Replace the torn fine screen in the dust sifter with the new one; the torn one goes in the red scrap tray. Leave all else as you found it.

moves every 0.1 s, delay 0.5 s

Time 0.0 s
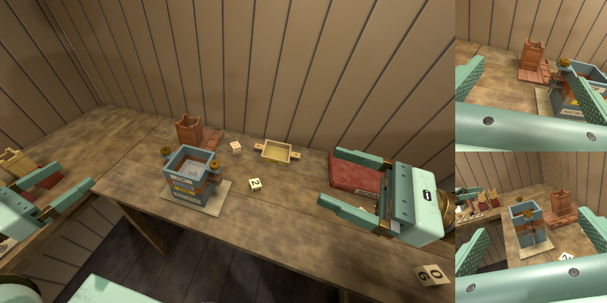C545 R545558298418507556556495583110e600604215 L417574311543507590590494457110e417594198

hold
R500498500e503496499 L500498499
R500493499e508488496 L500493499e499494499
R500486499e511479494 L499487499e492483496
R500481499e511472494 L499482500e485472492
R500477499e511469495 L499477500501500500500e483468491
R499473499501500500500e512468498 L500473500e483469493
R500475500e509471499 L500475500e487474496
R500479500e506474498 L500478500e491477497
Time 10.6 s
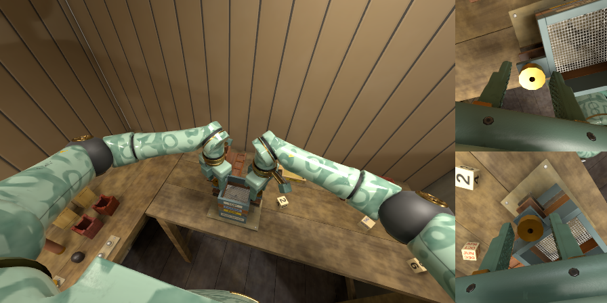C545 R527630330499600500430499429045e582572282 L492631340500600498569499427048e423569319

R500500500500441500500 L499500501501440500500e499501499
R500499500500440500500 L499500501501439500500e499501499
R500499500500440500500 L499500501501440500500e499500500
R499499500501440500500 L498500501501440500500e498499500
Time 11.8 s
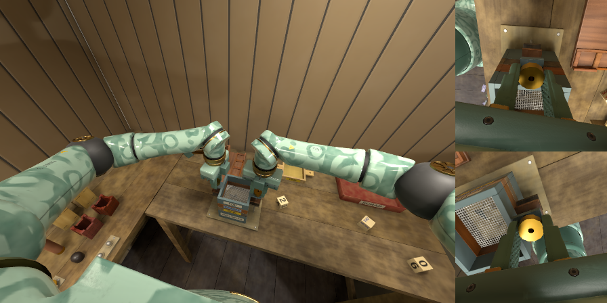C545 R527630330499600500596501470027e583558287 L492631340500600499535501594027e423570319

R501500499500560500500 L501499500500560500500
R501500500500560500500 L501499500500560500500
R500500500500560500500 L500499499500559500500
R499500499500559500500 L500499499500559500500
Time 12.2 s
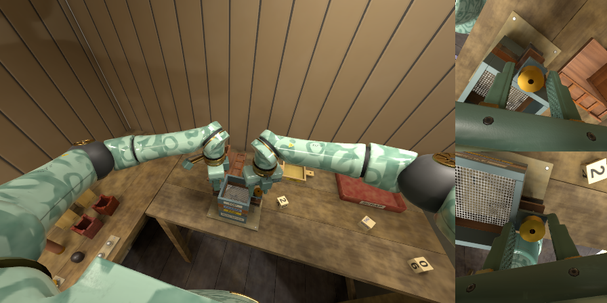C545 R527629330500600500600500509040e583554288 L492631340499600499496501600040e423572318

R500499499500560500500e500517494 L500499499500560500500
R501500499500560500500 L501499500500559500500
R500500499500560500500 L501499500500560500500
R500500500500559500500 L500499499499560500500
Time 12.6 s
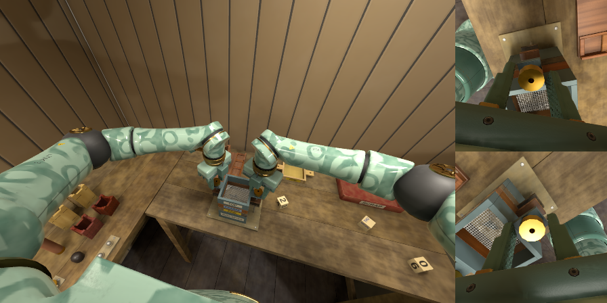C545 R527629330500600500570500429040e583559287 L492631340499600499575501566040e423565321

R500500500500551500480 L500499499499551500480
R500500499500509500500 L500500500500509500500
R499499499500465500500 L500500500500465500500
R500499500500444499500 L499500499500444500500
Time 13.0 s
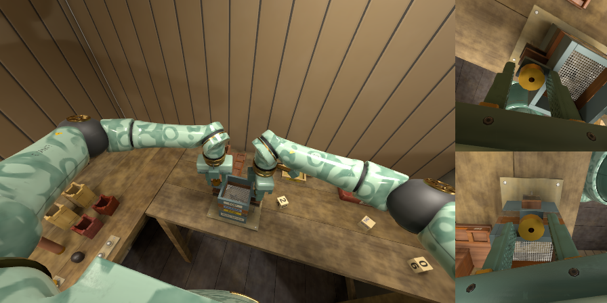C545 R527629330499600500487500401040e583566285 L492631340499600500598501483040e423559323

R500499500501440499500 L499500499501440500500
R500499500501440500492 L499500499501440500492
R500499500500441500500 L499500499500440500500
R500499500501440500500 L499500499500440500500
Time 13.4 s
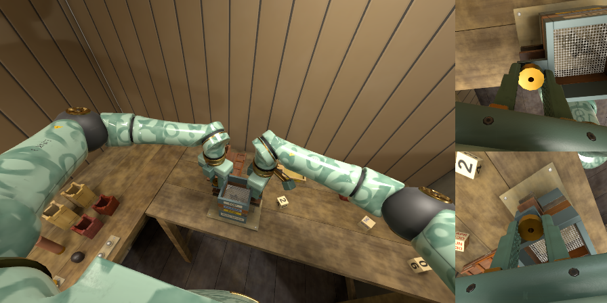C545 R527629330499600500451500413027e583570283 L492631340499600499584500446027e424555324

R500499501501440500500 L499500499500441500500
R500499501501440500500 L499500499500440500500
R499499501501440500500 L499500499500440500500
R499499501501440500500 L499500499501440500500
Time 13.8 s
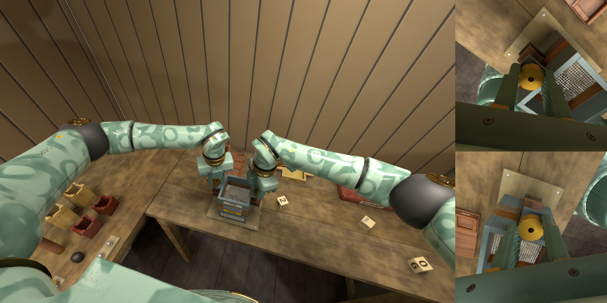C545 R527629330499600500537500407027e583563285 L492631340499600499595501532027e423560322

R499499501501445500513 L499500499501444500513
R499499501501465500500 L498501499500465500500
L499501499500488500500
hold
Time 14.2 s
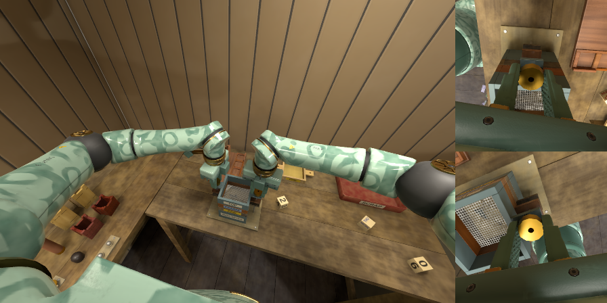C545 R527629330499600499596500471027e583557287 L492630340500600499534501594027e423567320

hold
R500499499500500500500
L500499500
R500500500
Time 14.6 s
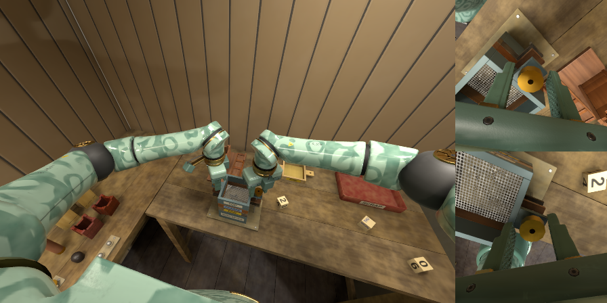C545 R527629330500600500594500534040e583552289 L492631340500600499471501596040e423572317

R500500500
hold
hold
R500499499
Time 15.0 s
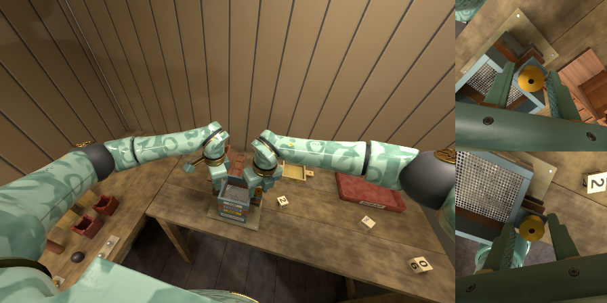C545 R527629330500600500594500534040e583552289 L492631340499600499471501596040e423572317

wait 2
R500499499500525500500 L500500500500524500500
R500499499500550500500e503513496 L500500500500549500500
R500500500500559500500 L500499500500559500500
R500500500500559500500 L500499499500560500500
R500500499500559500500 L500499499500559500500
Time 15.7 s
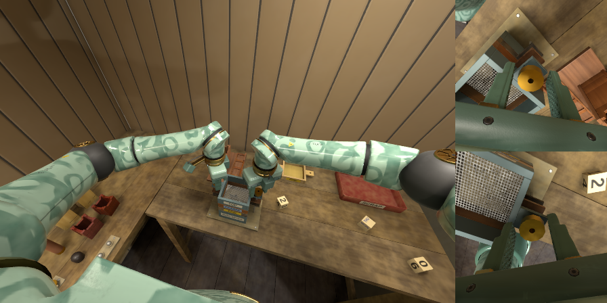C545 R527629330500600500594500534040e583552289 L492631340500600499471501596040e423572317

R500500499500560500500 L500499500500560500500
R500500499500560500500 L500499500500560500500
R500500500500560500500 L500499500499559500500
R500500500500560500500 L501499499499559500500
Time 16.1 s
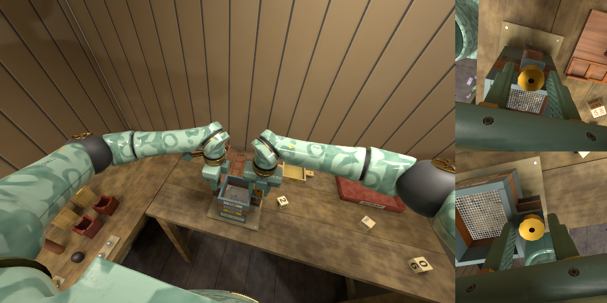C545 R527629330500600500594500466040e583556287 L492631340499600500539501592040e423568319

R500500499500559500500 L501499499500560500500
R500500499500559500500 L500499500500560500500
R500500499500552500480 L500499500500551500480
R500500499500510500500 L500499500500509500500
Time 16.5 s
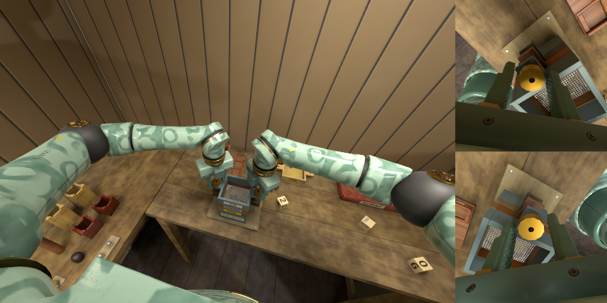C545 R527629330500600500532500405040e584562286 L492631340500600499596501527040e423562322

R499500499500465500500 L500499499500465500500
R499499499500443500500 L499499499500444500500
R499499499500439500492 L499500499500440500500
R500499499501440500500 L499500499501440500492
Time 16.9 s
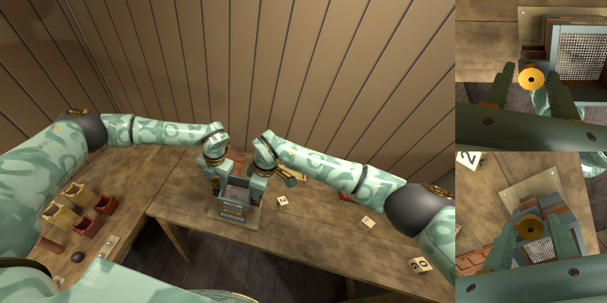C545 R527629330499600500447500415035e583568284 L492631340499600499582500442040e424555324

R500499500501441500500 L499500499501440500500
R500499500501441500500 L499500499500441500500
R499499500501440500500e500490503 L499500499500440500500
R499499500501440500500 L499500499501440500500
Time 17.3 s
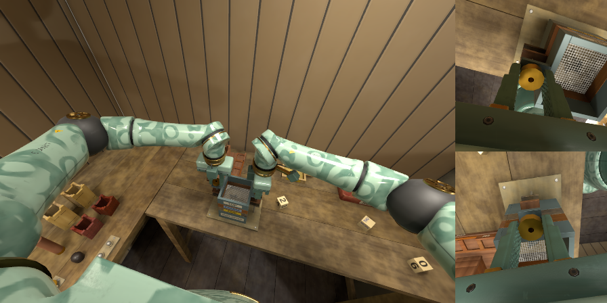C545 R527629330499600500493500400027e583566284 L492631340499600499599501487027e424557323

R499499500501441500500 L499500499501441500500
R499499500501440500500 L499500499501440500500
R499499500501448500513 L499500499500448500513
R499499500501490500500 L499500499500490500500
